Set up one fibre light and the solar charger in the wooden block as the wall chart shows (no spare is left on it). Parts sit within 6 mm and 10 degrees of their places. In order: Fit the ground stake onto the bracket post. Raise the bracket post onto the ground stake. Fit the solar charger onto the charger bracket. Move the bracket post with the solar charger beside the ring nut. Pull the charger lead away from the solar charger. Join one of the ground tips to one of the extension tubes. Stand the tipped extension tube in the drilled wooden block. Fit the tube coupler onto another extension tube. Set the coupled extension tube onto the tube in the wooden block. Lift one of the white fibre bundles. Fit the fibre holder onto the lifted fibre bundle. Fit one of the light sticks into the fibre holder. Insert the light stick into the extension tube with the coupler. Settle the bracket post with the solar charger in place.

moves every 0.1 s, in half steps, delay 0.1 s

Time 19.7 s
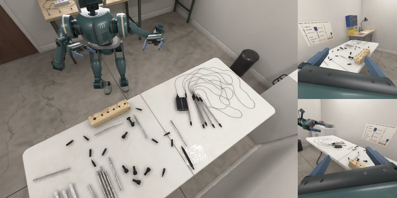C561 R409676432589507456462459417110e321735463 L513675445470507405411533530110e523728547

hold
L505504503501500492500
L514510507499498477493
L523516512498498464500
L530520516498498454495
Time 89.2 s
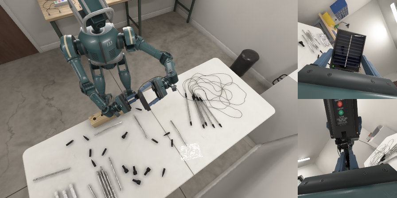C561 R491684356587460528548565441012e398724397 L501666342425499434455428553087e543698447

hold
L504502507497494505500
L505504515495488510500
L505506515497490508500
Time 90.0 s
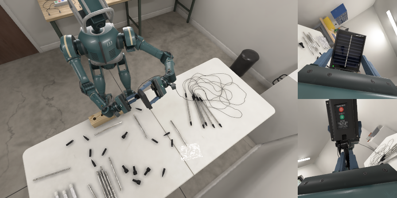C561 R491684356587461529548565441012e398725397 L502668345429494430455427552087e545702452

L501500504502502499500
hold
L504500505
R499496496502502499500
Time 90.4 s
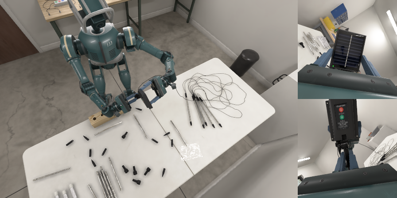C561 R491684356587461529548565441012e398724397 L502668346429495430455427552087e545701452

L504500505
hold
hold
R497500497
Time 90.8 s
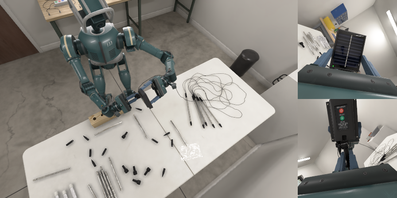C561 R492683356587461529548565441012e398724397 L502668346429494430455427552087e545701453

hold
hold
hold
hold
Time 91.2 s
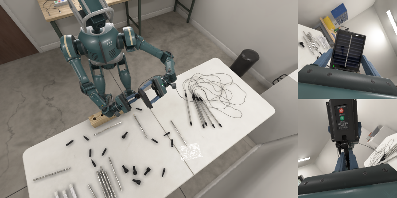C561 R492684356587461529548565441012e398724397 L502668346429494430455427552087e545701453

L501500502
L498498501
L497498503
hold
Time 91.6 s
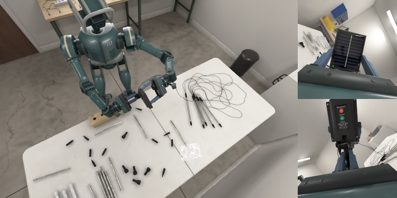C561 R491684356587460529549564441012e398725397 L502668346429494430455427551087e545701453

R500498497
L500500503
hold
hold
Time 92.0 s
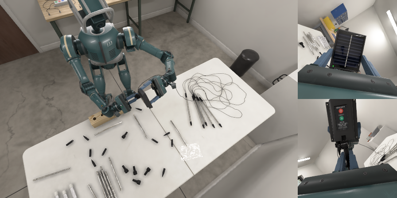C561 R491684356587460529549564441012e398724397 L502667346429494430455427551087e545701453

hold
hold
hold
hold
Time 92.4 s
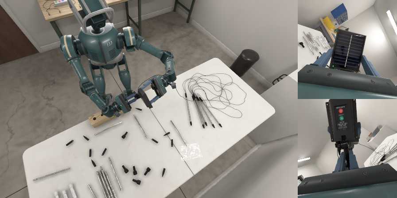C561 R491684356587460529549564441012e398724397 L502667346429494430455427551087e545701453

hold
hold
hold
L498500501500498497500
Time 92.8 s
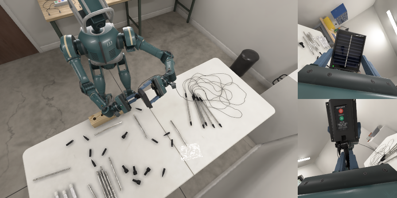C561 R491684356587460529549564441012e398724397 L502667346429494430455427551087e545701453

L497500503500496494500
L498500504502496493500
L498500504502496493500
L500498503502496496500
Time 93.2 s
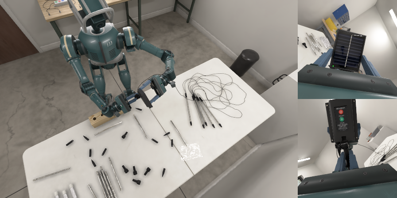C561 R491683356587460528549564441012e398724397 L501667346431498427450429549087e546699454

hold
L500498500
hold
hold
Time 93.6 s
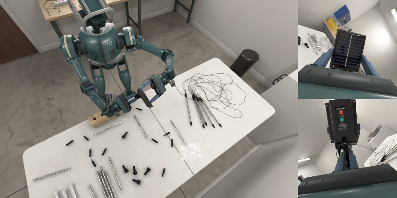C561 R491683356587460528549564441012e398724397 L501667346432499427449429548087e547699455

hold
L498500504495502497500
L497500505490502495500
L497500505489504494500
L497500505489504494500
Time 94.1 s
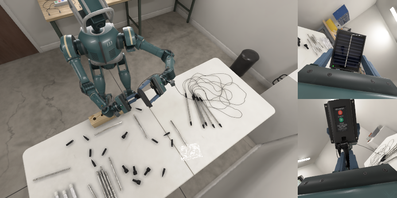C561 R491683356587460528549564441012e398724397 L501667347431497427448432552087e546700454

L497502505490504495500
R499498498 L497502505490502495500
L498500504
hold
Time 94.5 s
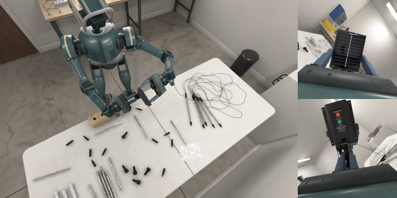C561 R491683356587460528548565441012e398724397 L500668348429495429447439558087e546702454

hold
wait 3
L500504506
L499508508499500498500
L499508508499502498500
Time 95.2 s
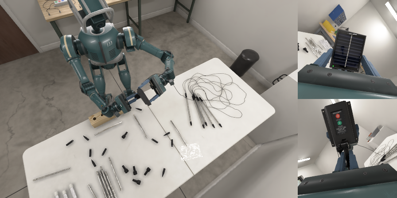C561 R491683356587460528548565441012e398724397 L500669349429494429446439558087e546703455

L500506506500502497500
L498506504502502499500
L498508504503500500500
L498506504
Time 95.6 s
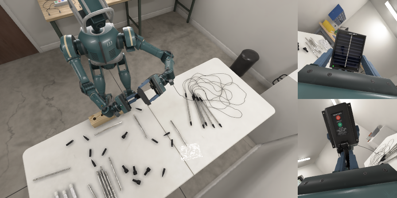C561 R491684356587461529548565441012e398724397 L500669349430494429447438558087e546703456

R500496497502502499500
L498504504
hold
hold
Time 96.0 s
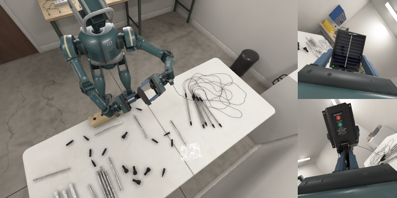C561 R491684356587460528548565441012e398725397 L500669349430494429447439558087e546703456

R499494493503502497500 L497506505503504497500
R499490490503504497500 L495510507505504496500
R500486487505506496500 L495512510
R500484484506506495500 L493516514503506495500
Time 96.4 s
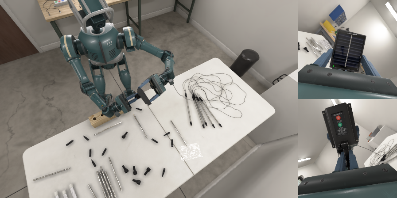C561 R492684356587460528549565441012e399724397 L500669349430494428446439558087e546703457

R500482482506508495500 L492522515506510492500
R501480480506508495500 L490526516511512491500
R500480482 L487526516
R501480483
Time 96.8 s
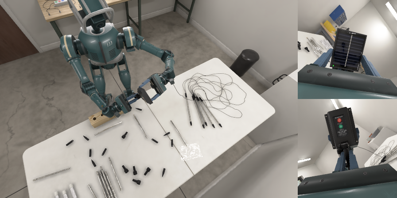C561 R491683355587459527549564441013e399724397 L502669350430495429446439557087e547703458

hold
L482522510506510495500
R502486493504504499500 L484516506505508496500
R502494499501502502500 L486510502503506497500
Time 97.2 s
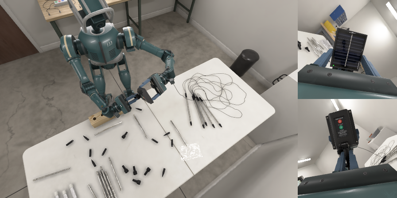C561 R491683355587459527549564441012e399724397 L501669350430495428446439557087e547703458

R503498503500500503500 L487506498502504499500
R504500507500498503500 L492502497
R505500509 L492500497500502500500
hold
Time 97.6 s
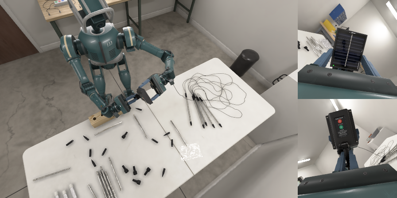C561 R490683355587459526548565441012e398725397 L501670350429495429447438557087e547703457

R507500508 L495500497
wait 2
R506502510497496503500 L494502500
R505504512 L493502501498498501500
R505504512498496504500 L494502500497498503500
R506504510498496504500 L495500497
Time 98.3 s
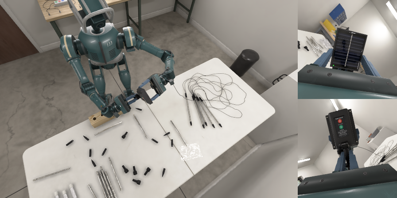C561 R490684355587460527548565441012e398725397 L501670350430495429447438558087e547703458

hold
hold
hold
hold
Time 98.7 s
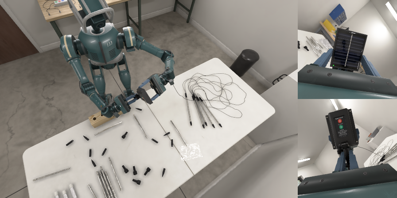C561 R490684355587460528548565441012e398725397 L501670350429495429447438558087e547703458

hold
hold
hold
hold
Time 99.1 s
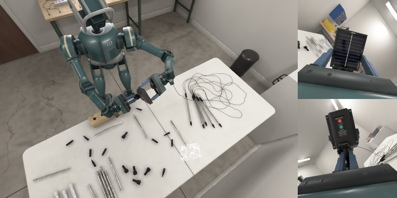C561 R490684355587460528548565441012e398725397 L501670350429495429447438558087e547703458

hold
hold
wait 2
R507500508 L495498497
R507498508498498501500 L493500498497500500523
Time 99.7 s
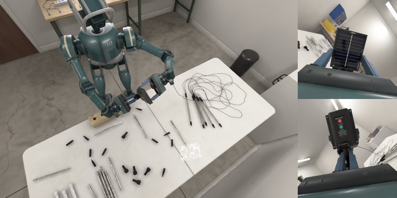C561 R490684355587460528548565441012e398725397 L501670350430495429447438558087e547703458

hold
R505498506 L493502498
hold
hold
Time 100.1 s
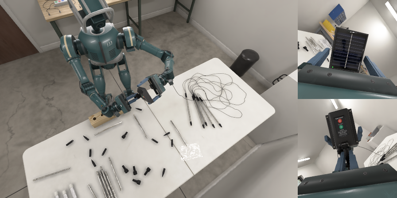C561 R491684356588461529548565441012e398725397 L500670350429494429447439558110e546704457

hold
L504500505
L520502520
L530506535500500497495
L505522533497506487500
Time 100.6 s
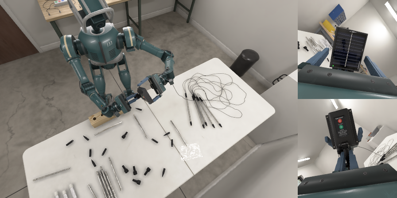C561 R491684356587461529548565441012e398725397 L503671354429495429446439558105e548704462

R496498498499502498500 L466538522493514474491
R479498491496512495500 L422554501490522464500
R460498487491524492500 L395560485488526458492
R437498483487536490500 L381564478485530455500
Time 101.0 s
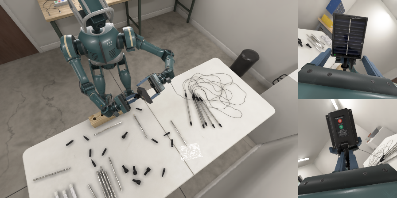C561 R488683355588460524546562437012e394729398 L493680356422506438443454568092e546706456

R425498477482544492500 L378562481483534456494
R410496475478552493500e440564538 L381562478482536458500
R401496474476556494500e439560542 L385562480482536460500
R397496472476558497500 L395556482484534466500
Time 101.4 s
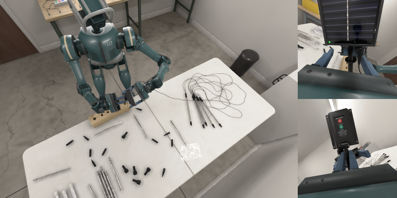C561 R471683350590457499523550417012e381743406 L467693351413526457452481586083e535706439

R396496471474560501500 L408552485485532471500
R396496471477560504500 L426544487488528476500
R395494469477562507500 L442536491490522482500
R388488465478564508500e431516530 L469524498494512490500
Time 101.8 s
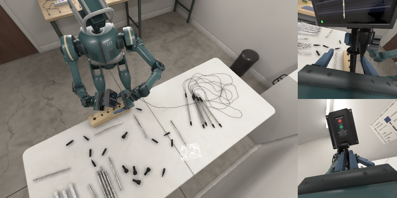C561 R450684346585458469483534407012e363750413 L448703347412540474471497596082e523704426

R388488467479562513500e462520538
R382486464479564515500e498526547 L508508503
R378490462482568518500e523530551
R405506487487560522500e545532562
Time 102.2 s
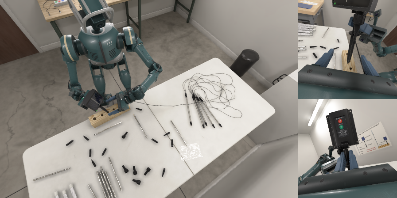C561 R425683340568461438437512423012e359755422 L445705347413543477474500597083e522704425

R430520507490552522500
R460538508493534514500
R484546500498514504500
R499534496
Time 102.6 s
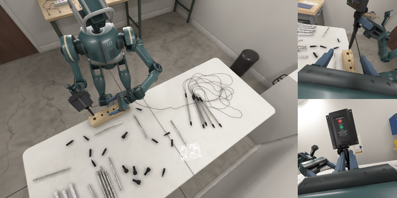C561 R415689342556464425420501440012e364760435 L445705347413543476474501597083e522704425

hold
R502504496
R500502497
hold
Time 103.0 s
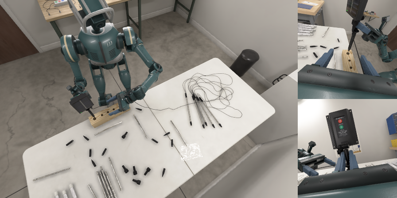C561 R415692342555464425420501440012e363760436 L445705347413543476474501597083e522705425

hold
hold
hold
hold
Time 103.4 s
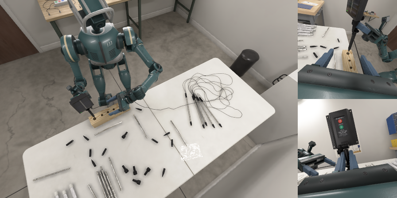C561 R415691342555464425420501440012e363760436 L445705347413543476474501597083e522705425

hold
hold
hold
hold
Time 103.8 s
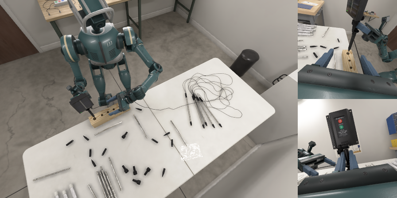C561 R415691342555464425420501440012e363760436 L445705347413543476474501597083e522705425

L506494498503500495527
L506490495505500488500
L505486490506498482500
L505486488506498476500
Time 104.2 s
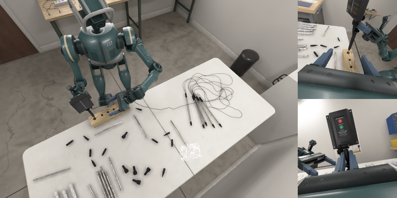C561 R415692341555464425420501441012e363760436 L446704346416549477474500597096e521700423

L502482487508500472500
L501480486508500469500
L501480486508500467500
R502500499500500500500 L503480485508500467500
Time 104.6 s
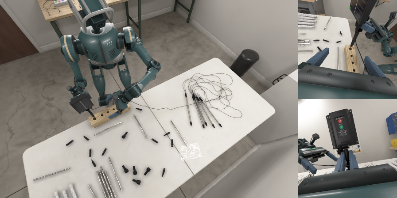C561 R415692341555464424420501441012e364760436 L446700343428566480474500597110e515687417

L503480485509500468500
L503480485508500469500
L501480486508500469500
L502482487505500472500
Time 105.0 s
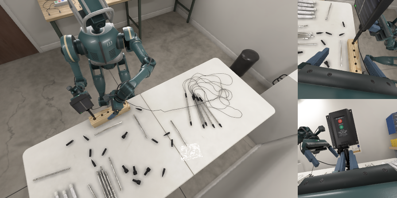C561 R415692341555465424419501441012e364760436 L447696340445583486474500597110e503674413

L502484490505500478500
L502488493504498483500
L500494497502500490500
hold
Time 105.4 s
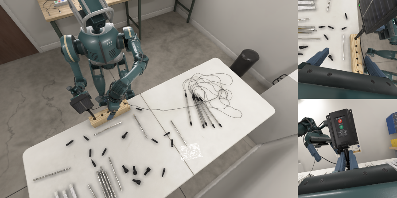C561 R415692341555465424420502441012e364760436 L447693338459590489474500596110e493668411

L502500499
hold
hold
hold
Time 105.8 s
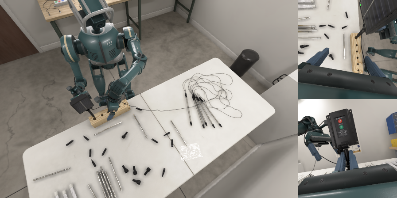C561 R415692341555465424420501441012e364760435 L447693338459591489474500597110e493668411

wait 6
L503500500507484505500
L507500499512470511500
L510498499517462514500
L513498500520456517500
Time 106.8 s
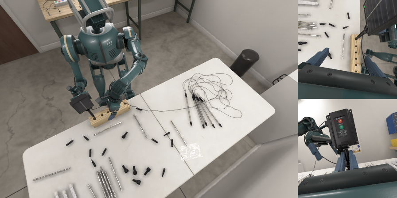C561 R416692341555465424420501441012e364760435 L448693338456589488461493592110e496669412

R498498501 L513498500524452519500
L516498500525448520500
L516496500530446522500
L518498500534444524500
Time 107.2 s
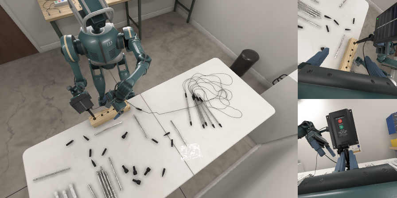C561 R415692341555465424420501441012e364760436 L451692338448584486433471568110e502672413

L517498498538440526500
L520496499540438529500
R500500500 L521494500545438530500
L523496499549438532500
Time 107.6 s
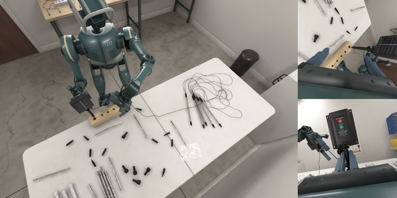C561 R415692341555464425420502440012e364760435 L455692338439578483421443523110e509675415

L521496497551438532500
L520496499554440532500
L513496500556440526500
L503500500558442519500
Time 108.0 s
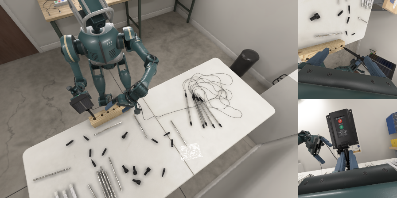C561 R415692341555465424420501441012e364760436 L460691337430569481440429464110e514677417

L500500500560442517500
L500500500561442516500
L501500502560444514500
L498500501557448514500e501486504
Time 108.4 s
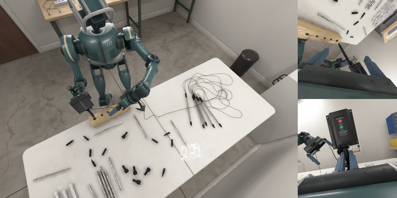C561 R415692341555465424420501441012e364760436 L460691337430568481474450418110e514676418

L500500500553450515500
L500498500551450514500
L500500500547454512500
L500500500543458510500
